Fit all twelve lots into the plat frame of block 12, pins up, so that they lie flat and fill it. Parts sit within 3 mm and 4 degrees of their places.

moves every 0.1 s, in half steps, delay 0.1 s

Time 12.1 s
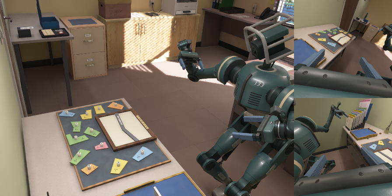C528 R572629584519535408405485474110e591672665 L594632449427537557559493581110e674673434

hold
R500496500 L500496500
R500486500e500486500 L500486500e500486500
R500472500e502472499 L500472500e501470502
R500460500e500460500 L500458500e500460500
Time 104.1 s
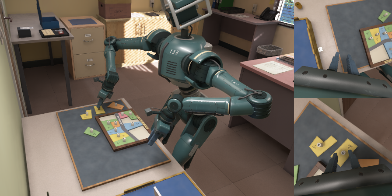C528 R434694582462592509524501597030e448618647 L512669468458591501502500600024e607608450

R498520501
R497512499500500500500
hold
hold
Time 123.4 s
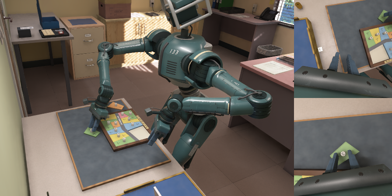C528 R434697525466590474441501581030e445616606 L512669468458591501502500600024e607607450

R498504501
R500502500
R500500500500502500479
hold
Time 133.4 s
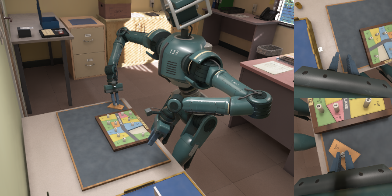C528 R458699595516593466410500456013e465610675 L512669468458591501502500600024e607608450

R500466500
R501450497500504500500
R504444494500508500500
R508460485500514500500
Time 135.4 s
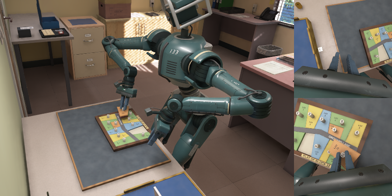C528 R473686560482594472417501556013e446617638 L512669468458591501502500600024e607607449

R536500482499538498500
R532500475501538497500
R525500465502538499500
R520500461502538499500
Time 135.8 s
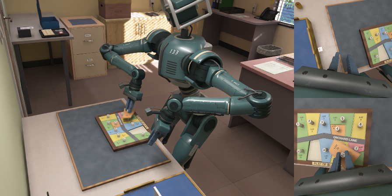C528 R481686555476595478437502578013e445624622 L512669468458591501502500600024e607608450

R521500462499536498500e514520430
R523500461499536498500
R523498461499538498500
R523500461499538498500
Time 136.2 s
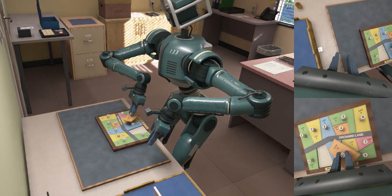C528 R486686546472595486462502592013e448630606 L512669468458591501502500600024e607607450

R521500462499536498500e521506440
R521500462499536498500e518490439
R523500461499536498500e523482435
R521500462499536498500e524484441
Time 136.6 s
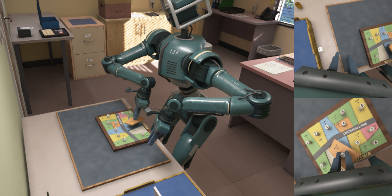C528 R491686538470595494490503599013e453632592 L512669468458591501502500600024e607608449

R519502463499536498500e527498451
R518508469499530498500
R515514477499522498500
R509520487500514500500
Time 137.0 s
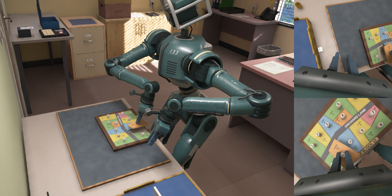C528 R495687530471596502516503599013e459631581 L512669468458591501502500600024e607608450

R502522495
R502518499
R500510500
R500504500
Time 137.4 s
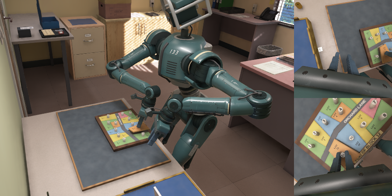C528 R496692528471596504523503597013e461634579 L512669468458591501502500600024e607608450

hold
R500500500
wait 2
R498504501500502500500
R499510503
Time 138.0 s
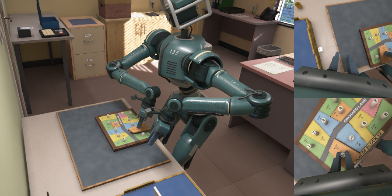C528 R496692528471596504522503597013e461634580 L512669468458591501502500600024e607608450

R499510503
R499506503
R499504503
R498502501
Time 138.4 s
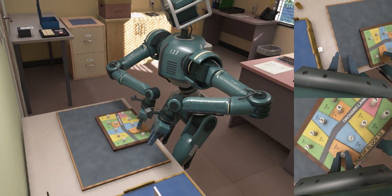C528 R496694529471596504523503597013e461635580 L512669468458591501502500600024e607608450

R496502502
R496502502
R498506501502500504500
R500508500505500509500
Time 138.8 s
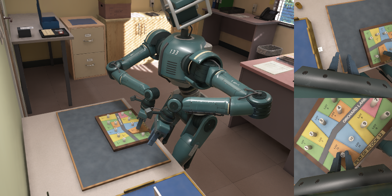C528 R495695529471596504523503597013e461635581 L512669468458591501502500600024e607608450

R503508496505500511500
R503506496505500509500
R502504499503500505500
hold
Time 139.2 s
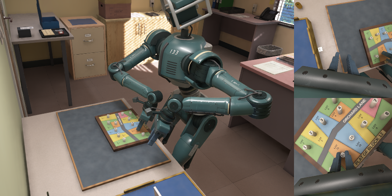C528 R496696529464593508523501597013e464635577 L512669468458591501502500600024e607608450

hold
hold
R500500500500500500510
hold
hold
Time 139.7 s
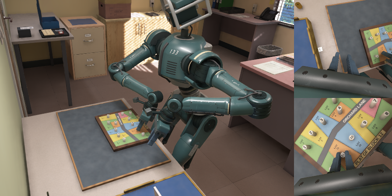C528 R496696529464593508523500597018e464635577 L512669468458591501502500600024e607608450

hold
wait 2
R500496500
R500490500
R497478504500498500500
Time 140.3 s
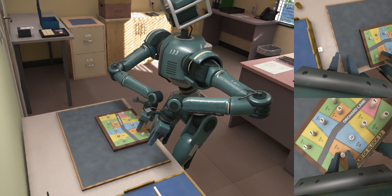C528 R496695529464593508523501597023e464635576 L512669468458591501502500600024e607608450

R495470507500496500500
R491464513500492500500
R488462520500488500540e477462512
R482464527500484500540e472456519
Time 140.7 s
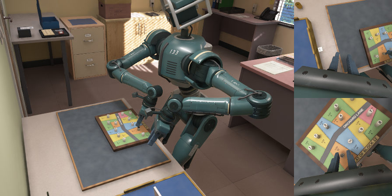C528 R494687531464593505517501599024e460629579 L512669468458591501502500600024e607608450

R480470535502480499540e465450529
R476474541502476499540e464448536
R473476545500474500537e466452544
R473478549500470500500e466466557
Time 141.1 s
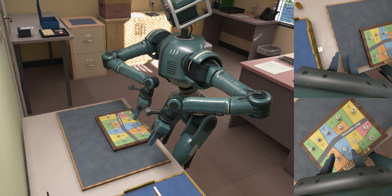C528 R490682539463593500502501600056e454621584 L512669468458591501502500600024e607607450

R475482553500468500500e468472566
R473484557500468500500
R472486555502466499500
R465488538502464499500
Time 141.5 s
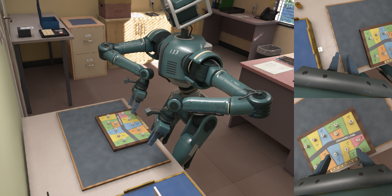C528 R484677551465593490477501597079e447614599 L512669468458591501502500600024e607607450

R455488518501462502500e485480581
R446488512501462502500
R438488516500462500500
R433488527502462499500
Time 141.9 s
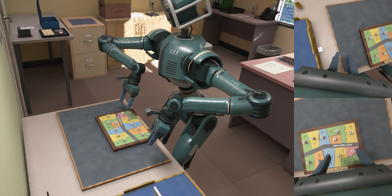C528 R473675556468593481450501586079e443608618 L512669468458591501502500600024e607608450

R430488540502464499500
R430488556500464500500
R435486567500466500500
R448486569500470500500
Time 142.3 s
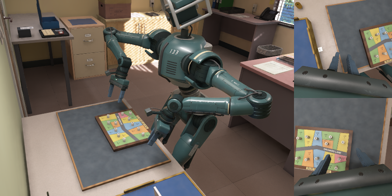C528 R458672566475593473428501569079e447603645 L512669468458591501502500600024e607607450

R462486562500476500500
R478490545501484502500
R488496529501492502500
R494498514
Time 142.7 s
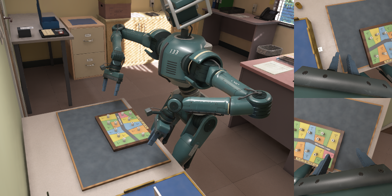C528 R451669578479593469418501557079e458602667 L512669468458591501502500600024e607607450

hold
hold
hold
hold
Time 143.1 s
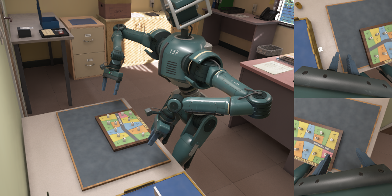C528 R450669579479593469418501557079e459603669 L512669468458591501502500600024e607607450

hold
hold
hold
hold
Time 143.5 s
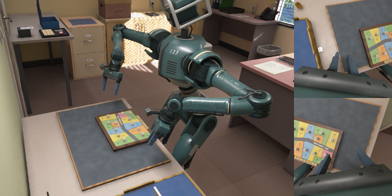C528 R450669579479593469418500557079e459603669 L512669468458591501502500600024e607607450

done
